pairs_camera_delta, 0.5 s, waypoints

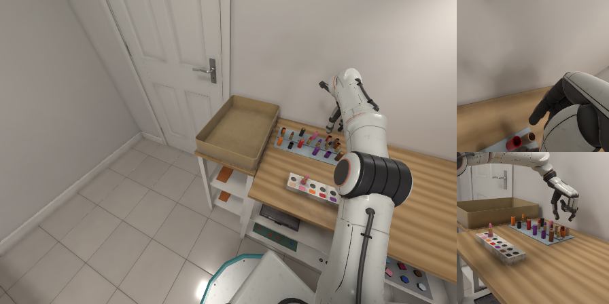R 549 -117 794, -1 66 75, 97 -17 16, 24, tips 21 34 176, 22 99 178, 9 61 105, -14 57 94, -30 55 85. Base. Camera 611, 0 -66 -75

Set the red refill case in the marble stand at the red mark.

position x=+0 y=+24 z=+26 rotation rx=+0.3 ry=+0.0 rz=+0.0 grip=-9 thumb thumb_x=+0 thumb_y=+7 thumb_z=+1 index index_x=+0 index_y=-8 index_z=+0 middle middle_x=+0 middle_y=+0 middle_z=+0 ring ring_x=+0 ring_y=+0 ring_z=+0 little little_x=+0 little_y=+0 little_z=+0 | base forward=+0 left=+0 turn_left=+0.0
